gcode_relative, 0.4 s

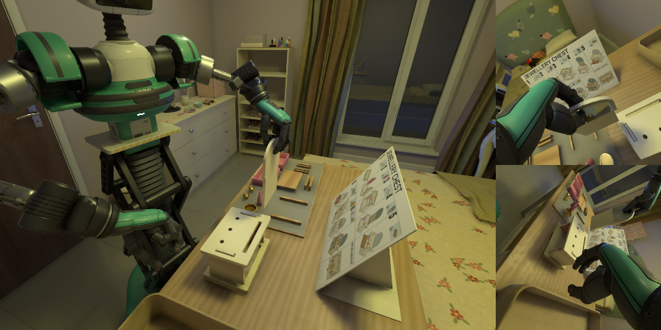R 486 -240 185, 41 12 -91, -12 99 7, 29, tips 15 25 125, 24 69 125, 6 69 125, -10 40 66, -21 39 60. L 510 124 302, 5 -17 -99, -96 -27 0, 3, tips 15 -36 124, 24 -54 125, 7 -54 125, -10 -42 56, -22 -41 51. Base. Camera 840 -406 575, -55 69 -46, 78 62 -1

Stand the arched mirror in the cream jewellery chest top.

T1 G91 G1 X0.0 Y0.0 Z0.0 A0.0 B0.0 C0.0 S29.6
T2 G91 G1 X25.1 Y-89.0 Z-5.0 A0.1 B0.1 C0.1 S0.0
T2 M100 (thumb) 1.0 -0.1 0.3
T2 M100 (ring) -0.9 -0.8 0.1
T2 M100 (little) -0.4 -1.0 0.1
